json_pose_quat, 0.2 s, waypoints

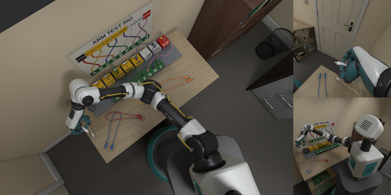R 494 -389 293, -8 47 -88, 86 48 18, 2, tips 17 34 106, 19 57 107, 7 45 63, -10 43 56, -22 41 51. Base. Camera 218 -306 1096, -7 -18 -98, -96 29 1
{"arm": {"position": [0.494, -0.389, 0.293], "rotation": [0.151, -0.474, -0.846, -0.191], "gripper": 0.002, "thumb": [0.017, 0.034, 0.106], "index": [0.019, 0.057, 0.107], "middle": [0.007, 0.045, 0.063], "ring": [-0.010, 0.043, 0.056], "little": [-0.022, 0.041, 0.051]}, "base": [0.000, 0.000, 0.000]}

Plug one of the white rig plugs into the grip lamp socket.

{"arm": {"position": [0.494, -0.384, 0.359], "rotation": [0.085, -0.426, -0.872, -0.224], "gripper": 0.000, "thumb": [0.018, 0.045, 0.101], "index": [0.021, 0.048, 0.103], "ring": [-0.010, 0.044, 0.055], "little": [-0.021, 0.041, 0.052]}}
